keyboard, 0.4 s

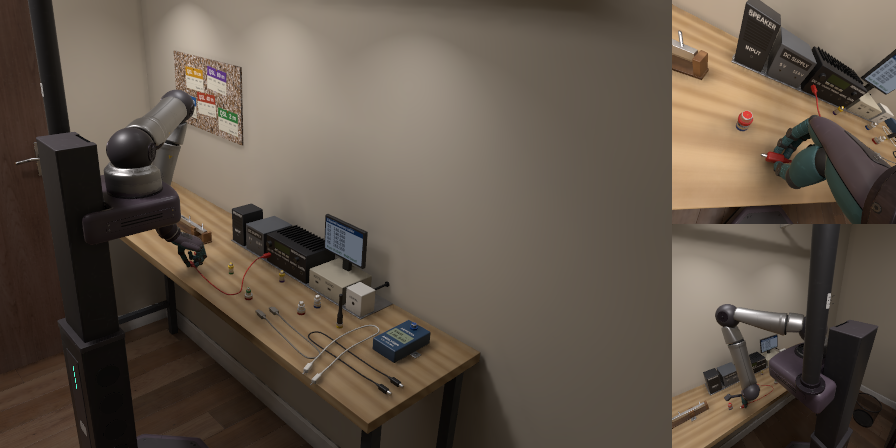R -452 936 1796, -2 99 10, 93 -2 36, 8, tips 15 35 124, 24 57 126, 6 59 124, -10 40 62, -21 40 55. Base. Camera 969, 2 40 92, 100 -4 0

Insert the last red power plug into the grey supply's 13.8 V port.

> d20 r42 w25 i2 e21 x8 ring 0 1 -4 little 0 0 -2
